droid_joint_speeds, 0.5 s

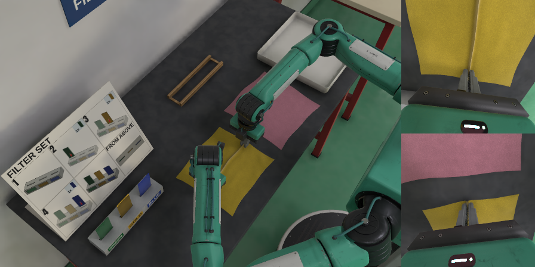R joints 91 12 -99 95 -90 82 -6, 536 46 14, 0 -1 -100, -100 2 0, 4. L joints 68 54 -69 112 78 -97 -36, 536 273 14, 1 0 -100, -100 2 -1, 3. Torso joints 563. Base. Camera 185 780 1267, 33 -45 -83, -81 -59 0

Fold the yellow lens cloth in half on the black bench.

[0.07, 0.01, 0.06, 0.03, 0.07, 0.07, 0.01, 0.96, 0.07, 0.01, 0.05, 0.04, 0.08, -0.09, 0.03, 0.95, 0.001, 0.000, 0.000, 0.000]
